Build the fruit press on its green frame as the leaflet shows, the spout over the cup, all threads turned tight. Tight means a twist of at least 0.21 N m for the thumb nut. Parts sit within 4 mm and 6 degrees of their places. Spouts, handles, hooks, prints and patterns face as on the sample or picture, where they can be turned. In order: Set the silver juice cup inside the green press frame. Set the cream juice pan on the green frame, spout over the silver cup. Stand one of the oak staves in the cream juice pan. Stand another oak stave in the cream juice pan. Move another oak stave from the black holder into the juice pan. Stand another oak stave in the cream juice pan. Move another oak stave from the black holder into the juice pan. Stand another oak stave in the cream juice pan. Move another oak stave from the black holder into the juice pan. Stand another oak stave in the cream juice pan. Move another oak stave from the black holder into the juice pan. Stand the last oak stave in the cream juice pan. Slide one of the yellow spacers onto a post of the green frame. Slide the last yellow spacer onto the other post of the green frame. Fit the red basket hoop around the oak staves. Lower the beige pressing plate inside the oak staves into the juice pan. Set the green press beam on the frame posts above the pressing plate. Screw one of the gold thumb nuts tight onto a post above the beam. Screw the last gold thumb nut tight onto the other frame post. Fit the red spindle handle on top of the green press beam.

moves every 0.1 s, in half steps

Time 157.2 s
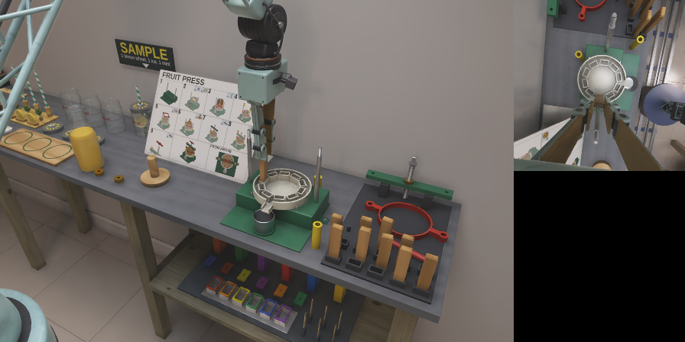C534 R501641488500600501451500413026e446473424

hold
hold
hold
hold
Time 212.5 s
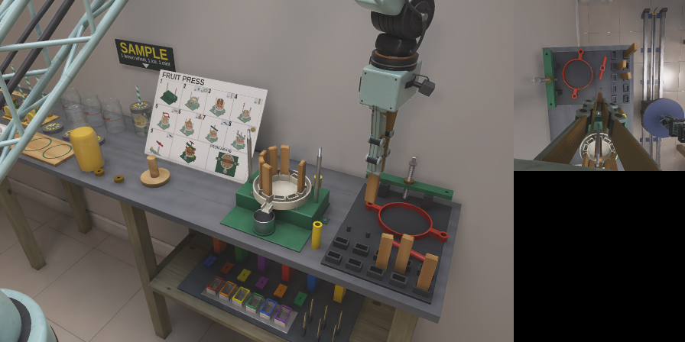C534 R565629451501600500436500423011e478482400

R447498592501508501500
R443502588501508501500
R437504583501506501500
R428504581501506501500
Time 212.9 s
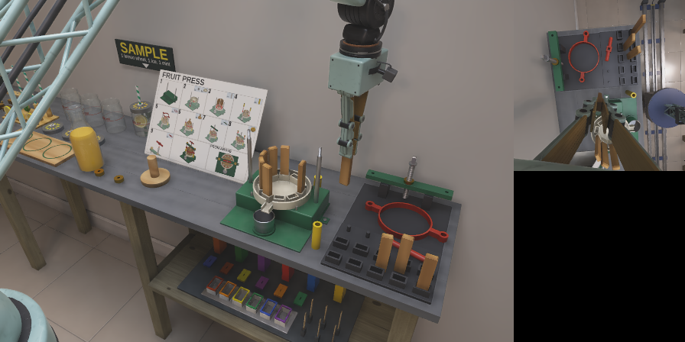C534 R551629470501600499432500427011e471482411

R424502577501508501500
R420500571501508501500
R416502564501506501500
R414506554503506503500
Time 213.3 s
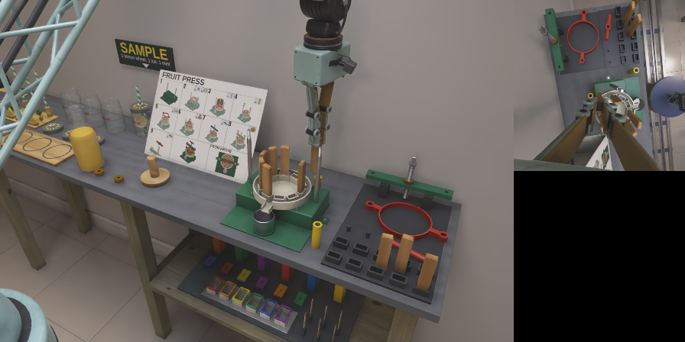C534 R533630485501600499428500430011e462480419

R423512547503506503500
R448524528
R474530514
R493522502
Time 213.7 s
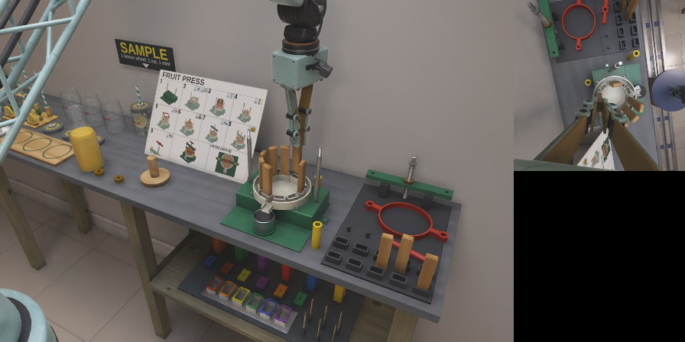C534 R524635491501600499427500432011e456479424

R500508500
hold
hold
R500508500501500499500
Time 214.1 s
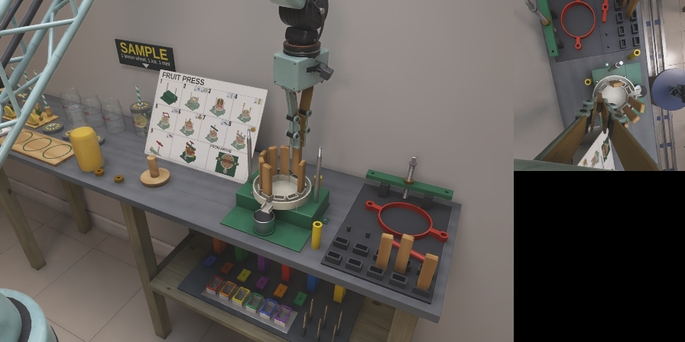C534 R524635491500600500427500432011e457480424

R499516501
R499518501
R500516500
R499518499
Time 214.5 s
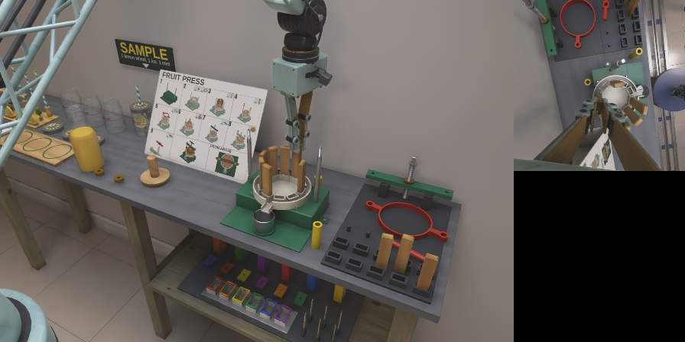C534 R524639491501600500427501432011e458481425

R500524500
R500524500
R500518500
hold
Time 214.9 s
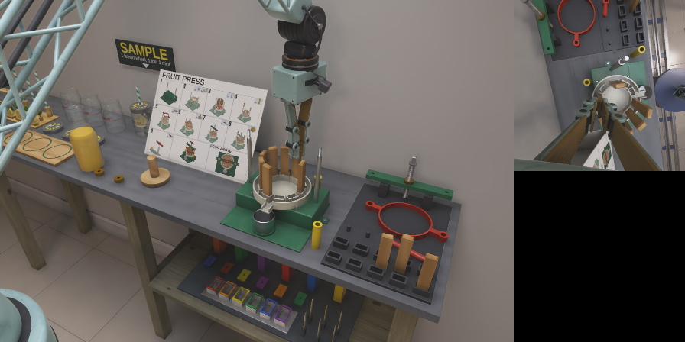C534 R524643491501600500427500432011e459483427

R500502500
hold
hold
R500502500501500499509
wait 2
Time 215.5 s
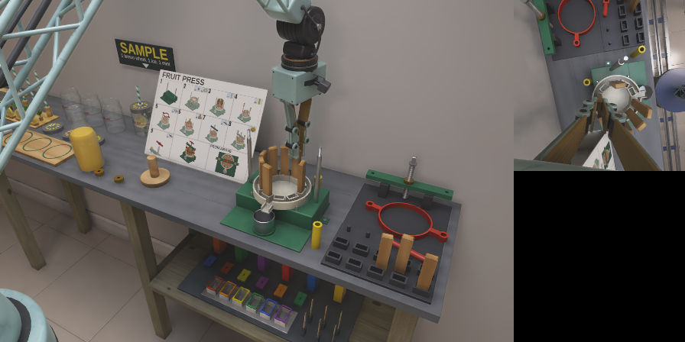C534 R524643491501600501427501432012e459483426

hold
hold
hold
hold
hold
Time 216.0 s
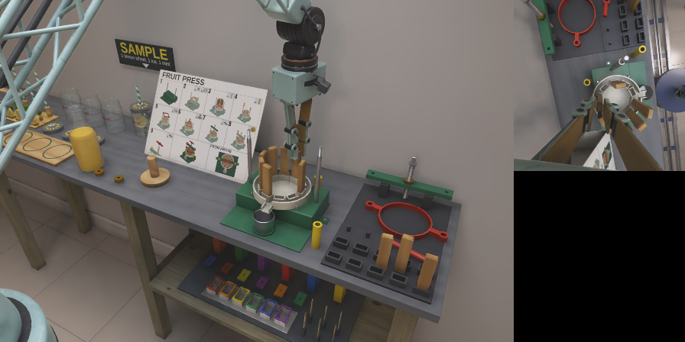C534 R524644491501600501427501432020e459483426

R500478500
R501452499
R505424488
R514412475499496501500
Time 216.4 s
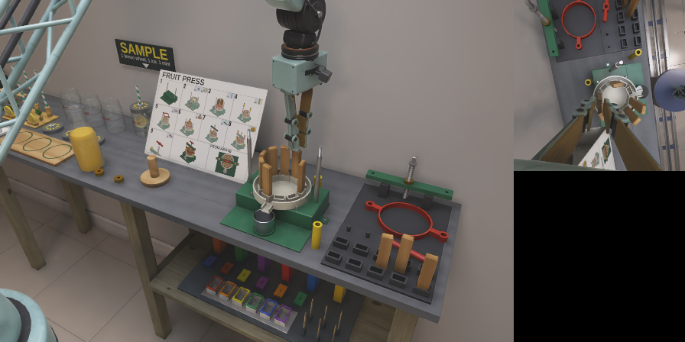C534 R524634490502600501427502432020e456478423

R527416452499492501500
R542434433499488501500
R549464418499486501500
R554486409499484501500
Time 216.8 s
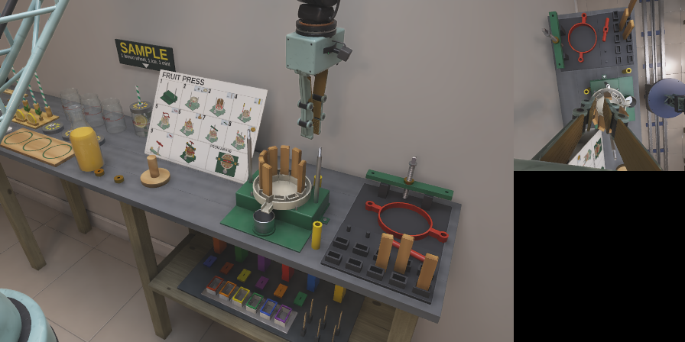C534 R532620477501600501433502426020e456471411

R557500406499484501500
R557504406499484501500
R557506406497484500500
R556506405496482499500
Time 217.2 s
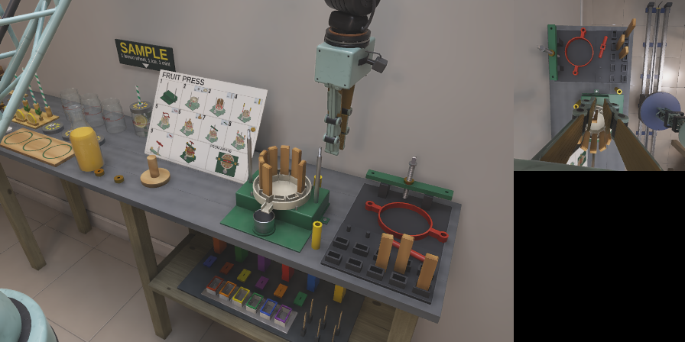C534 R544620456500600502443501418020e463470401

R556508408496482499500
R556506408497484497500
R557508406499484499500
R554512406497484500500
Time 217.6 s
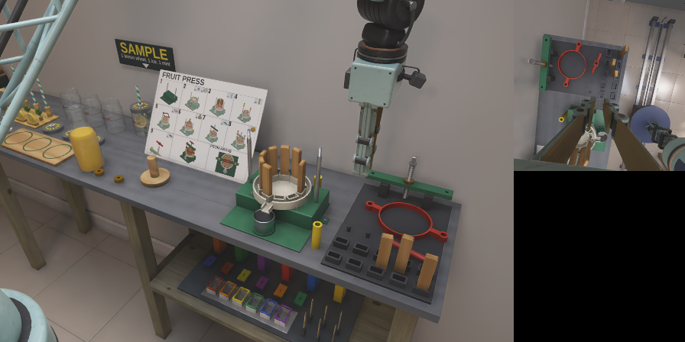C534 R556621436500600502454501411020e469471391

R553532413496486499500
R548550422497486497500
R535572440497490497500
R522582461497494497500
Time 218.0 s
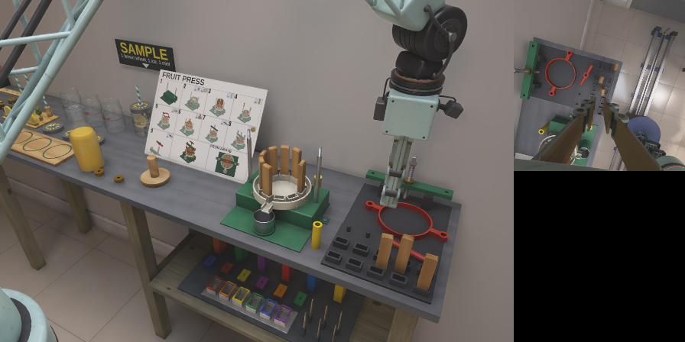C534 R567631419499600501463501407020e479476384

R510574482497496497500
R503550494
R500524500
hold
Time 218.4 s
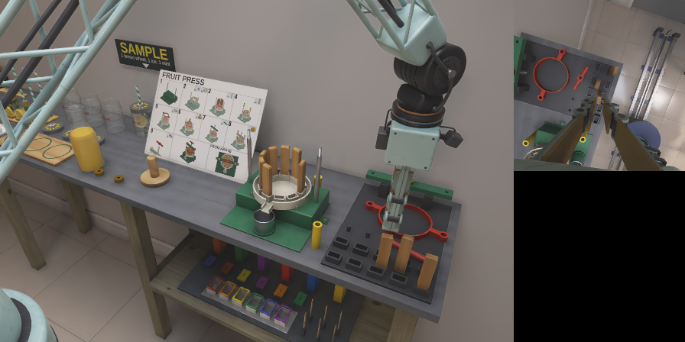C534 R568643416499600500465500406020e485482385

R499500501
hold
hold
hold
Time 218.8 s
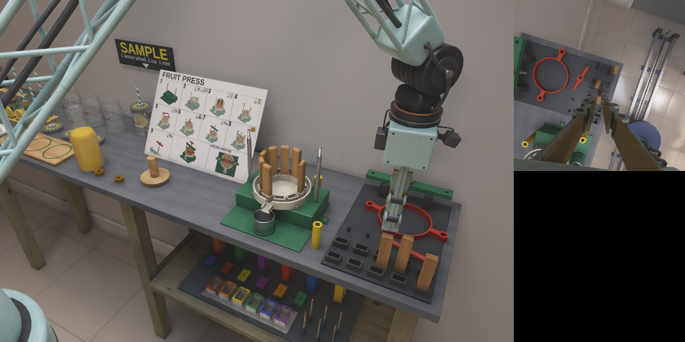C534 R568643417500600500465500406020e484481385

R500518500
R501536501
R501550501
R500550500
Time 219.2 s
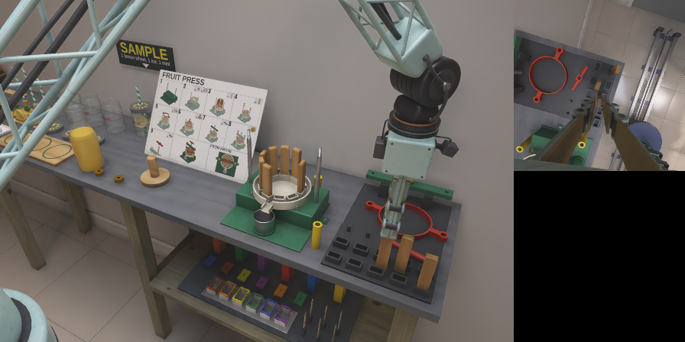C534 R568650417500600500465500406020e488485386

R500542500
R500530500
R500512500
hold
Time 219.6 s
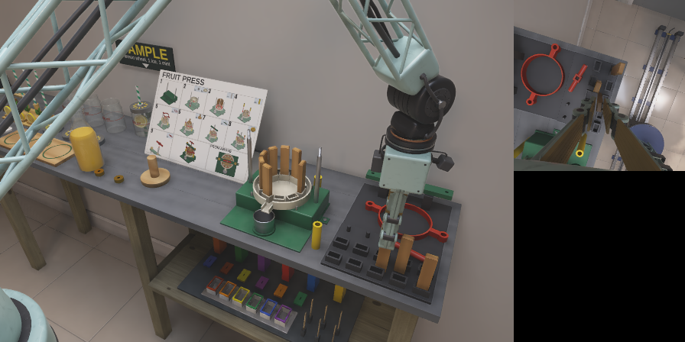C534 R568657417500600500465500406020e491488387

hold
R500500500500500500489
hold
hold
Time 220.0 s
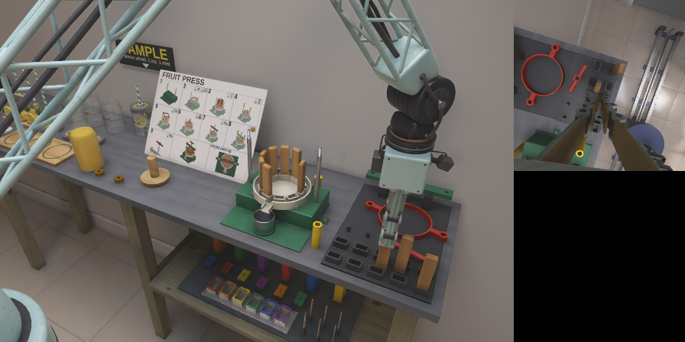C534 R568657417500600500465500406011e491488387

hold
hold
R500500500500500500497
hold
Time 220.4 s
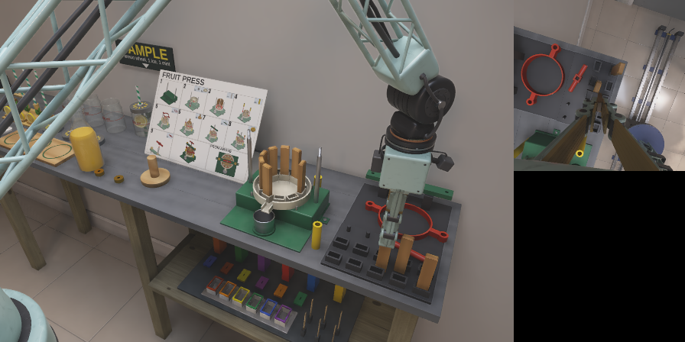C534 R568657417500600500465500406011e491488387

hold
R500480500
R499456501
R493428505
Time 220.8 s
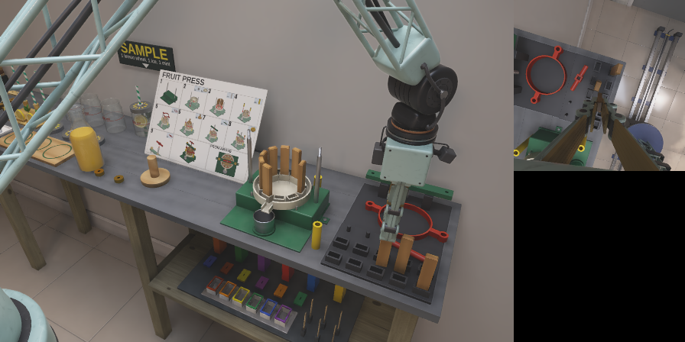C534 R568650417500600500465500406011e488486387

R489414509
R474412523500498500500
R458422535499496501500
R441446552499494501500
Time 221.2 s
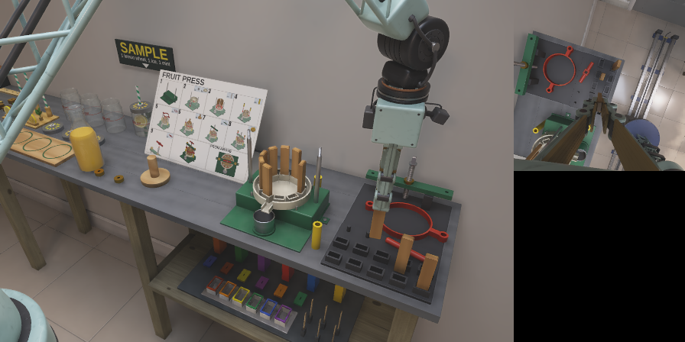C534 R561632423501600500467500406011e477475386

R430468561500494503500
R424488567500494503500
R423500568500494503500
R423504568500494503500
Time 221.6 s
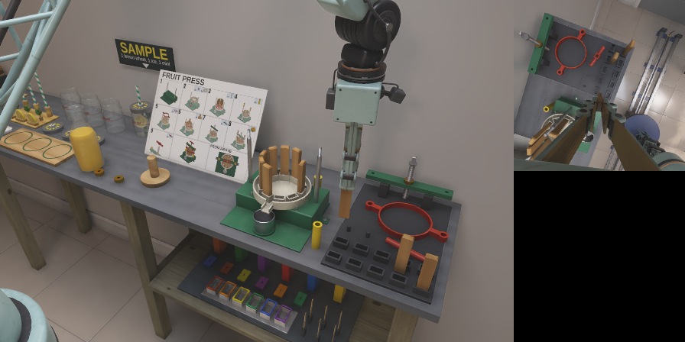C534 R544630437501600500471500404011e466470392

R423504568500494503500
R423506568501494501500
R422508567503494503500
R422504567502492504500
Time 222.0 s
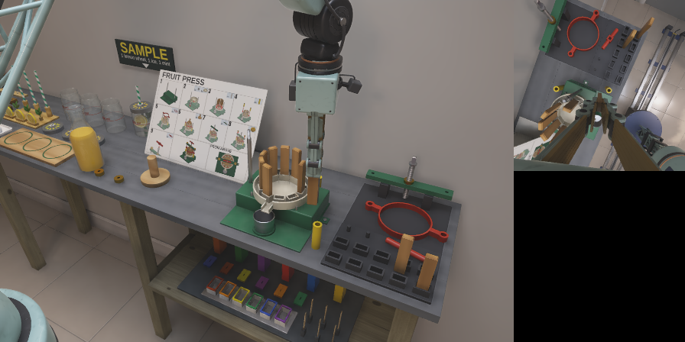C534 R527631452501600499475500403011e457467400

R426504568502492504500
R426506565501494501500
R432506558501496501500
R451514542503496503500
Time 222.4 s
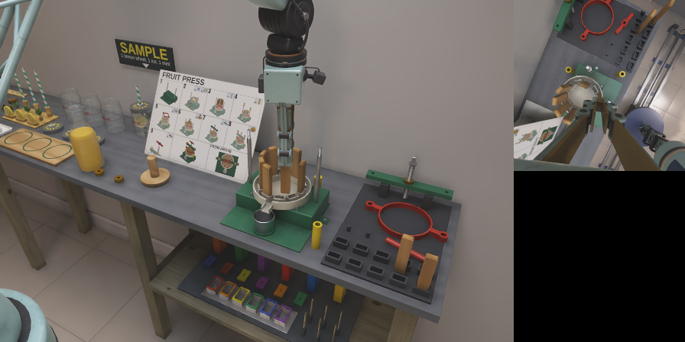C534 R512632465502600499480499402011e449466408

R476524524
R491518508
hold
hold
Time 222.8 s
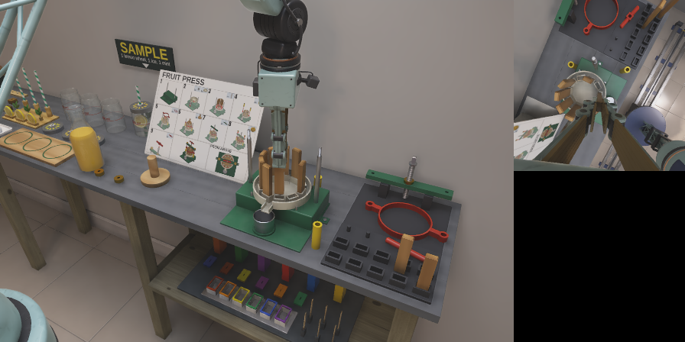C534 R510635467501600500480500402011e449467410

hold
R501510499
R501518499
R501520499
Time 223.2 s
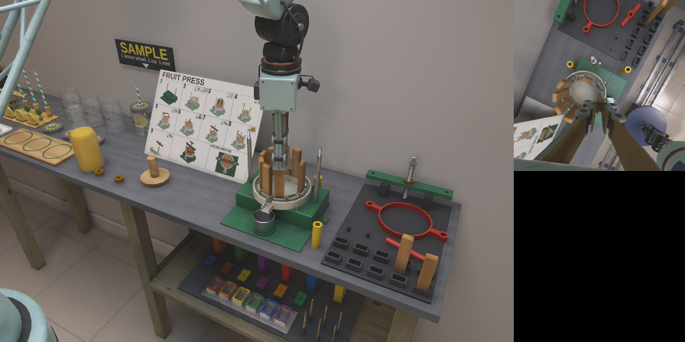C534 R510638467500600500480500402011e450468411

R500516500
R500518500
R500524500
R500524500
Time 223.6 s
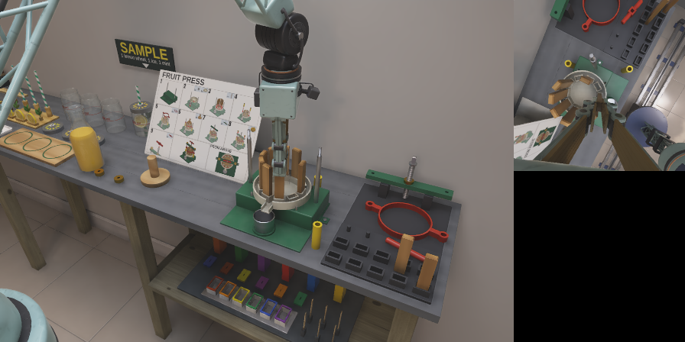C534 R510642467500600500480500402011e452470413

R501518501
hold
R500502500
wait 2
R500502500500500500508
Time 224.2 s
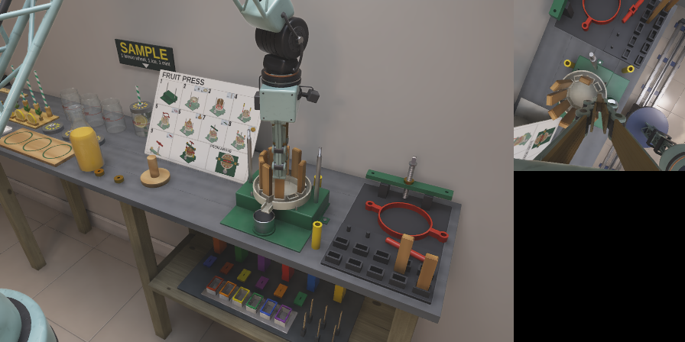C534 R510643467500600500480500402011e453471413

hold
hold
hold
hold
hold
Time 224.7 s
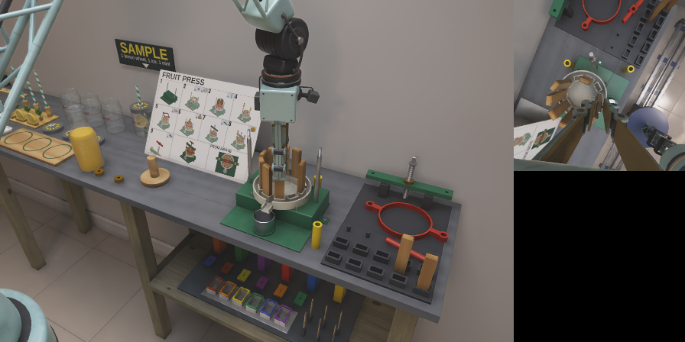C534 R510644467500600500480500402019e453471414

R500480500
R503456497
R513432488500502500503
R530428478500504500500
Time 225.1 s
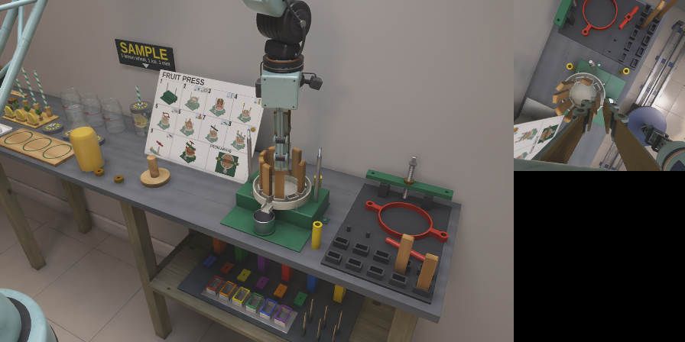C534 R513633465501600501479501402022e450467410

R553452462499508501500
R572486446499512501500
R584512439499512501500
R584520436500512500500
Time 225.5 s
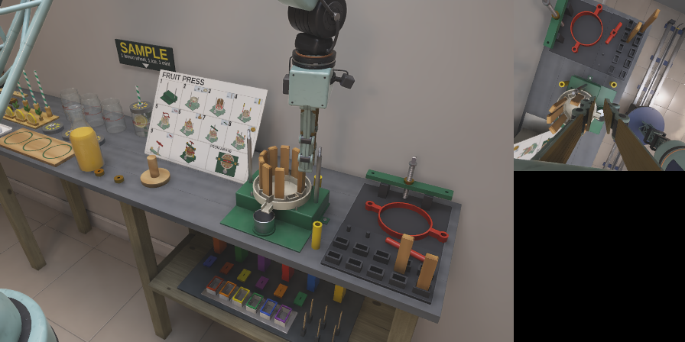C534 R528630454499600501472500404022e455467402

R583522437499512499500
R583524437499512499500
R583522437499512499500
R583522437498514496500
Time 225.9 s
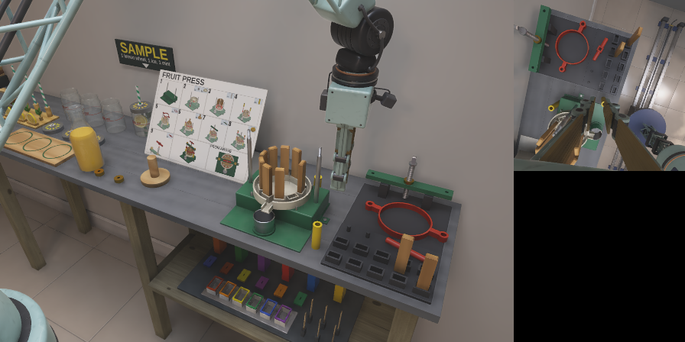C534 R546634440498600501463500407022e468472397

R583524437498514496500
R582522439498512496500
R583524437497512497500
R582522439497512497500
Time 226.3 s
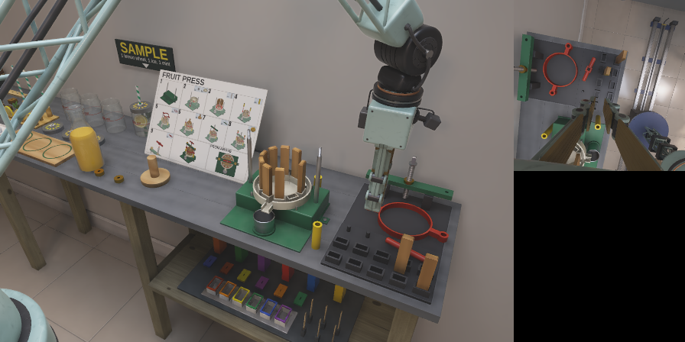C534 R564639427498600500454500411022e480479391

R580522440498512496500
R573520445498512496500
R556516459498508496500
R539512471498506496500
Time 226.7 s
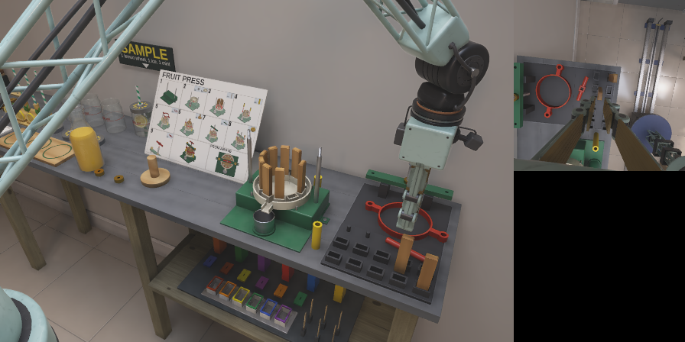C534 R578643416498600500448500415022e490486385

R518506486
hold
hold
hold
